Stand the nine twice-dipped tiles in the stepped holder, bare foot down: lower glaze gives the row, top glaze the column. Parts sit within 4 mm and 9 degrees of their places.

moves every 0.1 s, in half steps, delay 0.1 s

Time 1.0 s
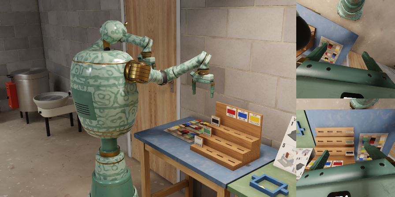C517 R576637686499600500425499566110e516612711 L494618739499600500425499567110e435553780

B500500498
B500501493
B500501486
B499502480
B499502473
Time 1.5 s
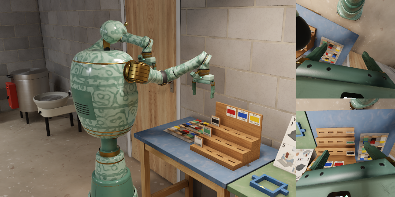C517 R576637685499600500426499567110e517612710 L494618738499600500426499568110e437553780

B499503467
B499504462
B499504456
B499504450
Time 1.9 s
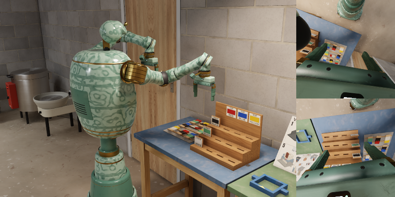C517 R575637671499600500433499574110e518612703 L499618733499600500433499575110e445553780

B499505444
B499506439
B499506435
B499506431
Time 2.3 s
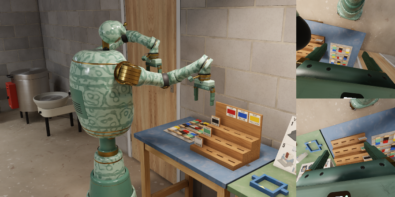C517 R571637650499600500446499584110e520612690 L506618723499600500446499584110e460553778

B499506427
B498507424
B498507420
B498508418
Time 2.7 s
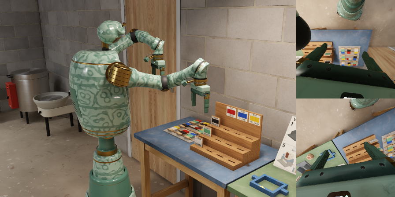C517 R560637623499600501465499594110e518612673 L512618708499600500465499594110e478553772

B499508415
B499508414
B498508412
B498508412
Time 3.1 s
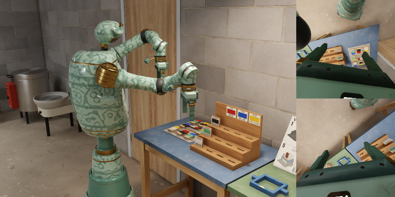C517 R541637596499600501488499599110e513612655 L514618691499600501489499599110e498553760

B499508411
B499508411
B498508412
B498508413
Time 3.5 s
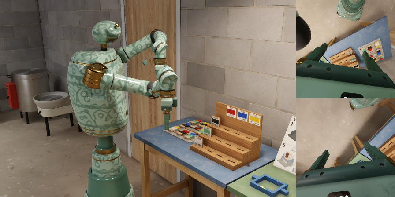C517 R514637573500600501514499599110e502612637 L512618671499600501515499599110e514553743

B498508415
B499507416
B499507419
B498507423
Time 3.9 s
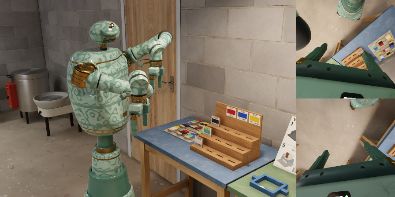C517 R483637559500600501538499592110e487612623 L506618654500600501539499592110e526553723

B498507425
B499506429
B499506433
B499506438
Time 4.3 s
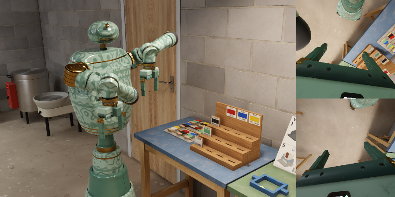C517 R454637553500600501558499582110e472612615 L497618640500600501558499582110e531553703

B499505443
B499505448
B499504453
B499504458
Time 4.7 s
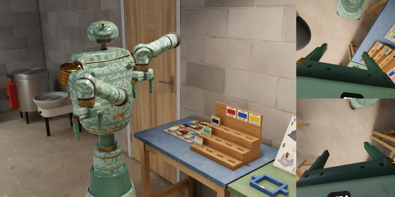C517 R431637552500600501571499571110e459612611 L488618631500600501571499571110e532553688

B499503464
B499503471
B499502477
B500501483
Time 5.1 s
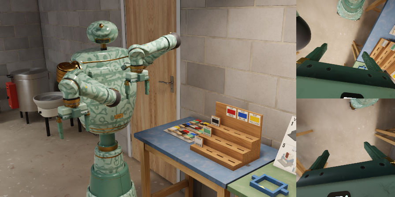C517 R416637554500600501578499563110e451612609 L482618627500600501578499563110e532553678

B500501490
hold
hold
hold
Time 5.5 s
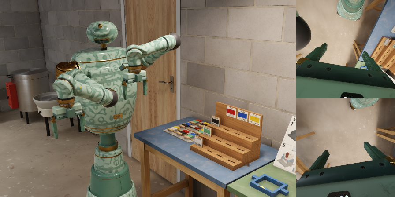C517 R411637555500600501580499560110e448612609 L480618625500600501580499560110e532553675

hold
hold
L502498496497500500500
L511488473491500503500e508512500
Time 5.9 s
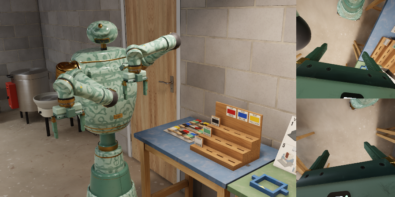C517 R412637555500600501580499560110e448612609 L480618625500600501580499560110e532553675

L530474436477496505500e523532501
L562458397464490506500e537554504
L608448373455482507500e546572508
L669448367450468503500e553590516
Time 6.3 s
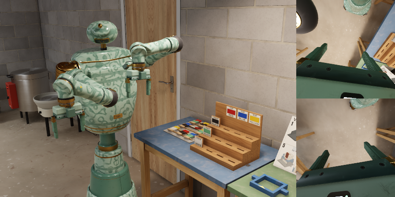C517 R411637555500600501580499560110e448612609 L486613613497599486578511561110e536559675

L735464387453452497500e556602524
L792494433463438491500e553608535
L821534493479430487500e547606544
L818572556496428484500e538602549
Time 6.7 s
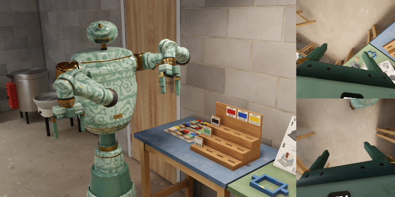C517 R412637555500600501580499560110e448612609 L530606590506590458557531576110e546579679

L784596605509432483500e531590553
L726596625516442485500e523570550
L658578614517456489500e513552540
L587548577512472492500e508532523
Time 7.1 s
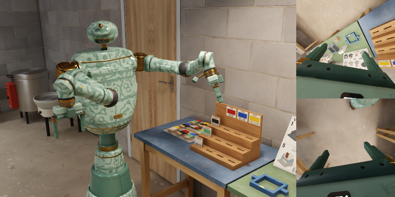C517 R412637555500600501580499560110e448612609 L588623606532590470520524595110e553597689

L535520533504488496500
hold
hold
hold
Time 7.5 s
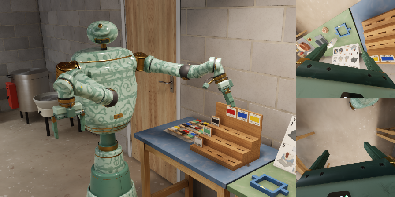C517 R412637555500600501580499560110e448612609 L600630615537590479509519598110e553601692

hold
L496502498501500499500
L486510491503500494500e492518488
L472522479504502490500e482538478
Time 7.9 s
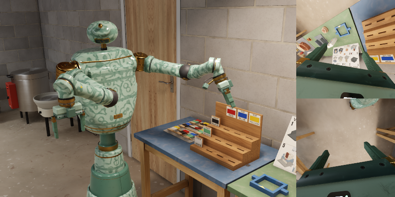C517 R412637555500600501580499560110e448612609 L599630615538590479509519598110e553601692

L460534469503502486500e473556468
L450542468503498483500e458572465
L444548476502492482500e444588465
L444552490501484480500e430602467
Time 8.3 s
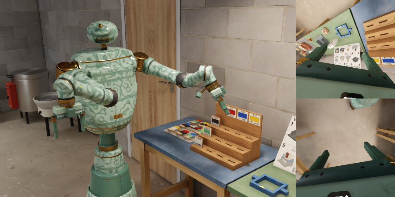C517 R412637555500600501580499560110e448612609 L590638609547586482511515598110e548612686

L449556516499472482500e416608475
L455562546499462484500e404610483
L460566580503452489500e395604494
L463574612507444493500e391594504
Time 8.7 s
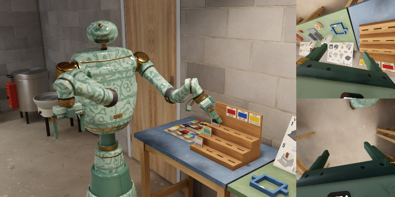C517 R412637555500600501580499560110e448612609 L580650614559580492491516598110e531633681

L464574633513440496500e392578511
L462572643520440498500e398562514
L458560636521446499500e412546515
L460548618521456499500e429534515
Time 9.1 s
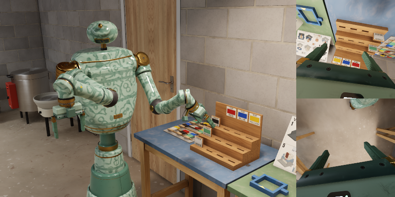C517 R412637555500600501580499560110e448612609 L573664642558578524452508588110e509651684

L470530584517468500500
L483516546511482500500
L494504517
hold
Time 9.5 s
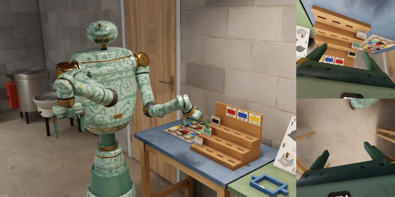C517 R412637555500600501580499560110e448612609 L568670656551575541437501577110e499656687

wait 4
L499498499
hold
L499498501
hold
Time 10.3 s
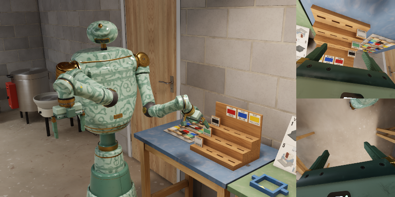C517 R412637555500600501580499560110e448612609 L568670657551575542436500577110e498656686

hold
R500502500 L500500500
R500510500e501508499 L500508500e500510497
R500522500e504520499 L500522500e500524497
R500534500e506532497 L500536500e500538497
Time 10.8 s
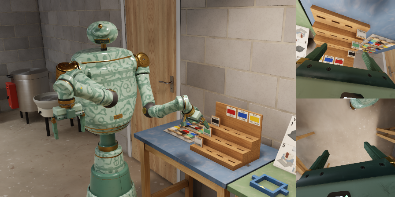C517 R412638555500600501580499560110e448613609 L568671657551575542436500577110e498656686

R500544500e506542497 L500546500e500546500
R499554501e506552497 L500554500e499550501
R499554501e506552497 L499554501e500550500
R500546500e507546496 L499548501e500548497
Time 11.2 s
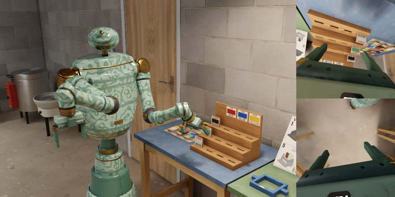C517 R412649555500600501580499560110e449622608 L568682656551575542436500577110e498665686

R500540500e509540495 L500542500e500546497
R500542503501500501500e509540495 L500542500e502546496
R499544501e509542495 L499542501501500501500e502546496
R500542500e509542495 L499542501e500546497
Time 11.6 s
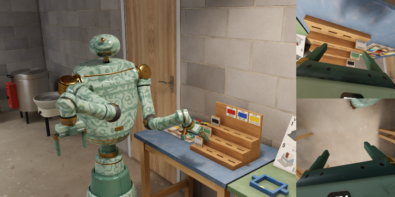C517 R412658555500600501580499560110e451631607 L568691656551575542436500577110e498675686

R500538500e510538493 L500538500e499546496
R500540500e510540493 L500540500e499548496
R499544501e510542493 L500542500e500548497
R499542501e509544492 L499544501e499548499
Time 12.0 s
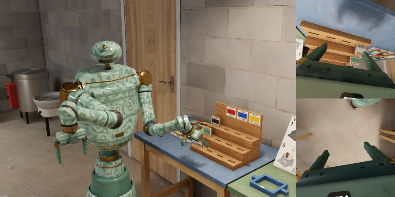C517 R412667555500600501580499560110e452640606 L568700656551575543436499577110e498685685

R500538500e509542492 L500538503e500548497
R499538501e507544490 L500538503e499548496
R500534503e509540489 L500534500499500499500e500546494
R499526501499500499500e512530489 L500526500e500544492
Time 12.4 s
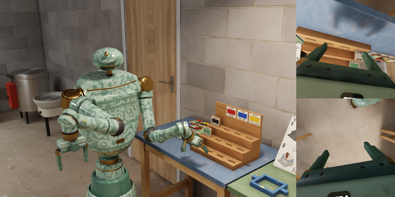C517 R412675555500600501580499560110e454649604 L568709657551575542436499577110e498695685

R499512501e509516492 Le500526492
hold
hold
hold
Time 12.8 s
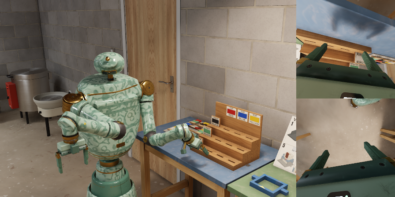C517 R412677555500600501580499560110e456653603 L568711657551575542436500577110e498701683

hold
L500500503500500500460
L501488518496500504460
L505476537491500508465
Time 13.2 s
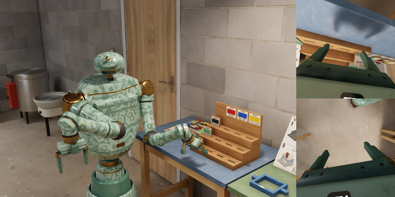C517 R412678555500600501580499560110e456653603 L568711657551575542436500577083e498701683

L508460561488500514500
L512450582487502518500
L515446594485502519500
L516448598484500521500e520472457
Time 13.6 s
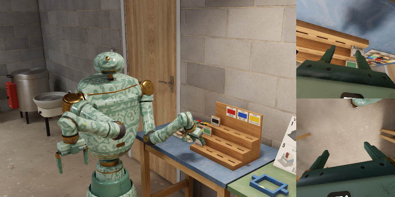C517 R412678555500600501580499560110e456653603 L570702671543584534437500578063e498701682

L514452599484500521500e530460441
L513456601485500519500e547448436
L513460604485500519500e567440442
L514466605487500518500e585434456
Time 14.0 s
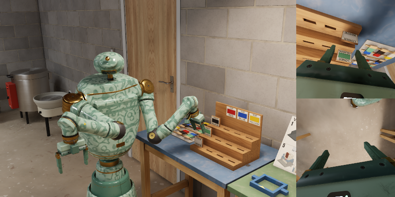C517 R412678555500600501580499560110e456653603 L574692692530592523438501578063e504693671

L516474607487500518500e600432474
L517480608487500518500e608432494
L520486611488500517500e613432517
L521492612490500515500e609438537
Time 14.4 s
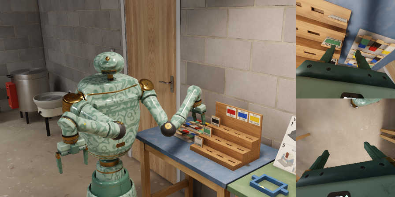C517 R412678555500600501580499560110e456653603 L577688711519597514438501579063e524679665

L521500612490500515500e603446554
L523506611490500515500e593452569
L524512610490498512500e581460577
L524518610491498511500e570464585
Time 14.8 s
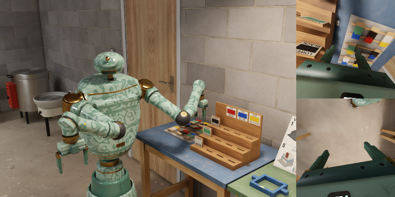C517 R412678555500600501580499560110e456653603 L582688737507600505438500579063e545667675

L525528608493500510500e557476592
L527532607494500508500
L528538605496500507500
L531542603496500507500
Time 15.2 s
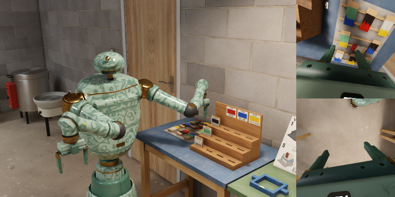C517 R412678555500600501580499560110e456653603 L588694759499600499438500578063e558661695

L531548600496500507500
L531552597497498506500
L530554587497498503500
L528554573497500503500
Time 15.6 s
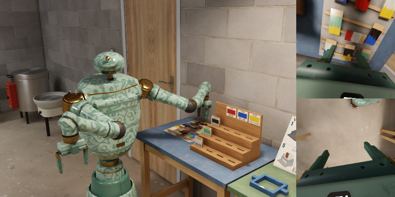C517 R412678555500600501580499560110e456653603 L594705779493600495437500578063e561662718

L521544549
L515530527
L508516512
hold
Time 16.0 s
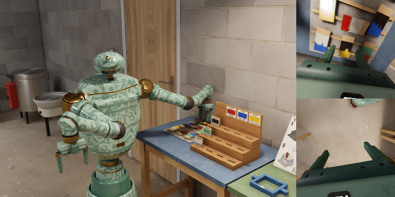C517 R412678555500600501580499560110e456653603 L598714788491599493438500578063e559662733

hold
hold
L501512501
L501528504
L501538507
